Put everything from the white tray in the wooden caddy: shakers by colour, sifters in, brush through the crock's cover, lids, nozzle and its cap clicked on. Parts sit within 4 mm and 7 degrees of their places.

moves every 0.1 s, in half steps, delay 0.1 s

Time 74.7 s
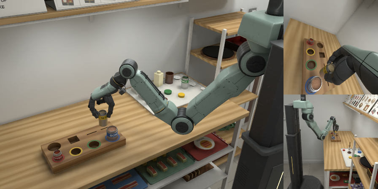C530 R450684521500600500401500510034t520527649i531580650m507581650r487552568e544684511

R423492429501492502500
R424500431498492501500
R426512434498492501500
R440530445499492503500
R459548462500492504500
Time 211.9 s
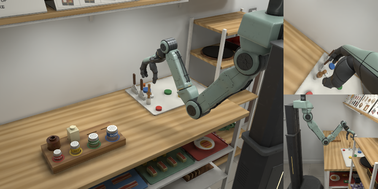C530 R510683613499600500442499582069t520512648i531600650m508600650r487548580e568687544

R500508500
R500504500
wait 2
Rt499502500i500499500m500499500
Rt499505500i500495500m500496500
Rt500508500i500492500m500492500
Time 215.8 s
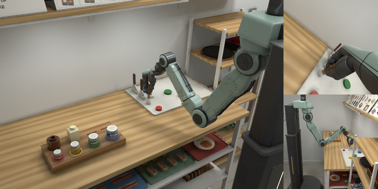C530 R510702613500600501443499582006t520541650i531565651m508568651r487548579e575694535

Rt501515495i499496498m499496497r500500496
Ri499495498m499494497
R502484499t501513496i499493498m500493497r500500496
R502466499m500492497r500500497
R500452500r500500497
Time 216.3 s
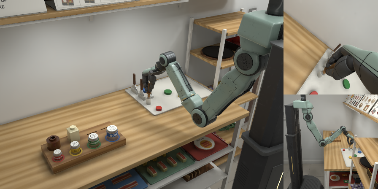C530 R510699612499600501443499582003t520545648i531565650m508569650r487549574e575694535

R500446500r500501497
R496444498497498499500
R491446493497496499500r500501497
R473454474500492500500
R451466452500486500500r499501498
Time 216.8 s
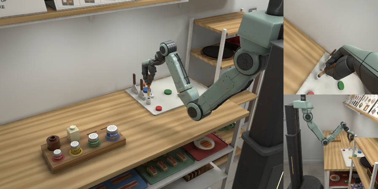C530 R508685611499600500441499581003t520545648i531564650m508568650r487550570e569689542

R436474438500482500500
R430478432500482500500r499502499
R429484431500482500500
R429488431500482500500
R428488429498484501500
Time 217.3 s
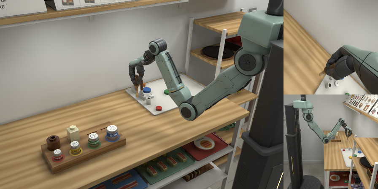C530 R490679593500600501428499570003t520545648i531564650m508568650r486552568e560686539

R428488429498484501500
R428490429500484500500
R428488429500484500500
R428488429498482501500
R429488431499482503500
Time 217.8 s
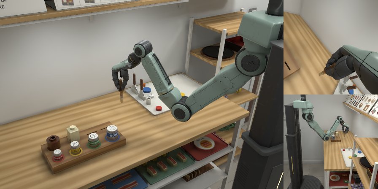C530 R470675573500600501418500558003t520545648i531564650m508568650r486552568e548682532

R429488431499484503500
R428488429498484501500
R428488429500482500500
R428488429501482502500
R428488429499484503500
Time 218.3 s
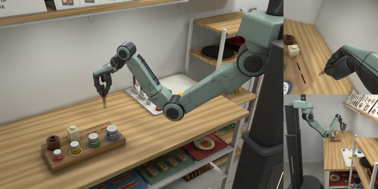C530 R449672553500600501410500543003t520545648i531564650m508568650r486552568e537676524

R429488431499484503500
R429488431499482503500
R429488431501482502500
R428488429501484502500
R429488428499484503500
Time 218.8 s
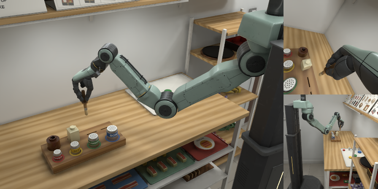C530 R429669533500600501404500528003t520545648i531564650m508568650r486552568e526667516

R428488429499484503500
R429488431499484503500
R429488431499482503500
R429492431499482503500
R434498437499484503500
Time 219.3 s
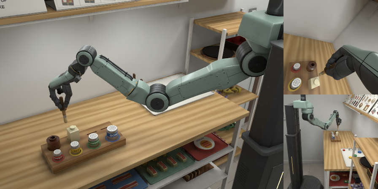C530 R409666513500600501401500512003t520545648i531564650m508568650r486552568e515653508

R442504446499484503500
R461518465499488503500
R482532485499494503500
R494536497
R499530503
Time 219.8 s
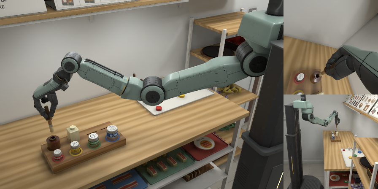C530 R398671502500600500400500501003t520545648i531564650m508568650r486552568e509642503

R501518502
R501510502
hold
hold
hold
hold
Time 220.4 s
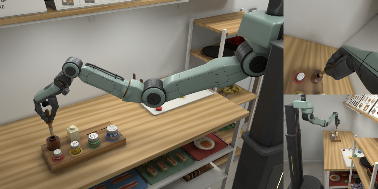C530 R398675502499600500400499501003t520545648i531564650m508568650r486552568e510644503

R503504498501500506500
R506510499502500508500t501512496i498494497m500492495
R506516499501500506500
R502520499
R502528499
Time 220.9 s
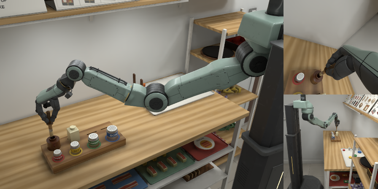C530 R399677502494600501400494501003t520544648i531564649m508568649r486552568e513649503

R500532500
R500542500
R500548500
R500550500
R500544500
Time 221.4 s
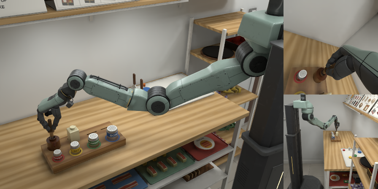C530 R398689502495600501400495501003t520545648i531564649m508568649r486552568e515653503

R503534501
R503526501
R500512500
hold
hold
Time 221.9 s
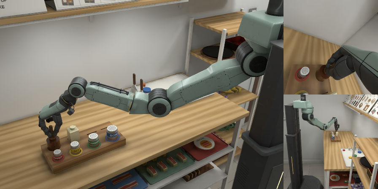C530 R399696502495600501400495501003t520545648i531564649m508569649r486552568e516656503

Rt501509498i498496499m500494498
Rt500503499i499499499m500498499
Rt500499500i500500499m500501500
Ri501500500
Ri500501500m500501500
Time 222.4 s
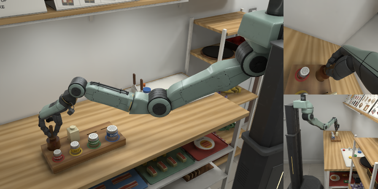C530 R398696502494600501400494501006t520543649i531566649m508570650r486552568e516656503

Rt500499500
Rt500497500i500503500m500503500
Rt500493500i500509500m500507500r500498503
Rt500490500i500513500m500511500r501497507
Rt500489500i500513500m500511500r501497508
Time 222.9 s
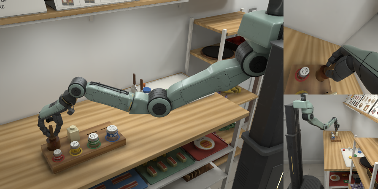C530 R398696502494600501400494501017t520538649i531573650m508576650r486551570e516656503

Rt500490500i500511501m500510500r500499507
Rt500490500i500510501m500509500r500500505
Rt500491500i499509500m500508500r500500503
Rm500504500
hold
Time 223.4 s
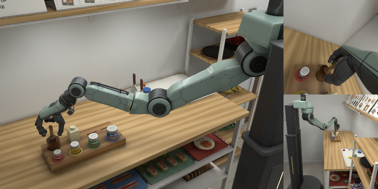C530 R398696502494600501400494501050t520522649i531590650m509592650r487549579e516656503

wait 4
R500498500
R500494500
R500480500
R502462499
R503440501
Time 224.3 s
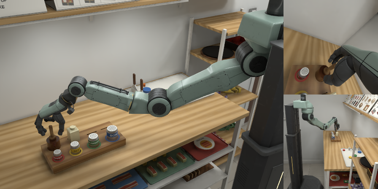C530 R398694502494600501400494501052t519520649i530592650m509592650r487549579e516655503

R508428505
R527430521
R552446541501502497500
R572472555
R581496561498502497500
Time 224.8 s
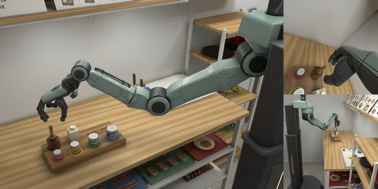C530 R404677506494600502400494502052t519520649i530592650m509592650r487549579e517656505

R582512563498502497500
R582518563
R582522563500502496500
R582524563
R584524564
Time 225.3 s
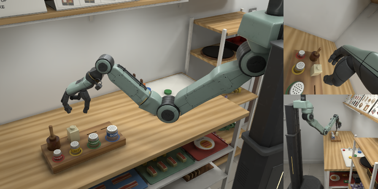C530 R427678523494600501400494504052t519520649i530592650m509592650r487549579e530672513

R584522564500502496500
R582522563
R582522563
R582522563498502497500
R582522563
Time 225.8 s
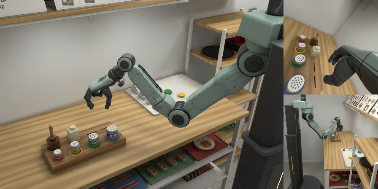C530 R449684540496600501400496505052t519520649i530592650m509592650r487549579e545683521

R581522561501502497500
R583522562501502497500
R583522562
R582522563498502497500
R582522563
